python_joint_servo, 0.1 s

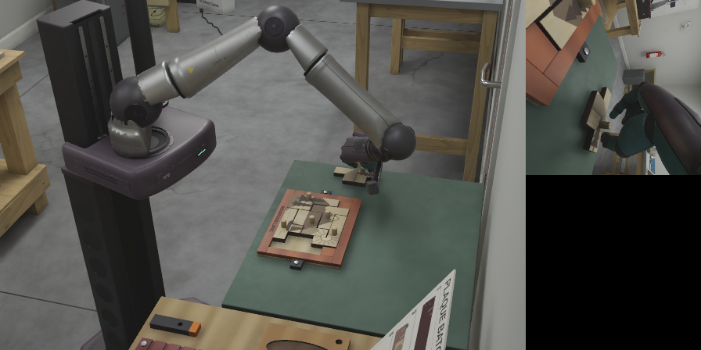R joints -41 66 -32 69 -115 -102 -23, 451 332 34, -12 62 -77, -99 -13 5, 13, tips 15 27 124, 15 67 126, 6 43 73, -9 41 65, -21 38 59. Torso joints 700. Base. Camera 1142 -951 982, -51 66 -55, 81 59 -5
arm.servo_j([-0.721, 1.146, -0.566, 1.208, -2.014, -1.781, -0.400])
arm.gripper.move(0.013)
arm.move_thumb(0.015, 0.027, 0.124)
arm.move_index(0.015, 0.067, 0.126)
arm.move_middle(0.006, 0.043, 0.073)
arm.move_ring(-0.009, 0.041, 0.065)
arm.move_little(-0.021, 0.038, 0.059)
torso.move(0.700)
base.move(0.000, 0.000, 0.000)

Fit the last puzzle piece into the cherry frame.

arm.servo_j([-0.721, 1.156, -0.563, 1.210, -2.011, -1.773, -0.408])
arm.move_index(0.014, 0.067, 0.126)
arm.move_middle(0.006, 0.043, 0.074)
arm.move_ring(-0.010, 0.041, 0.066)
arm.move_little(-0.020, 0.039, 0.059)
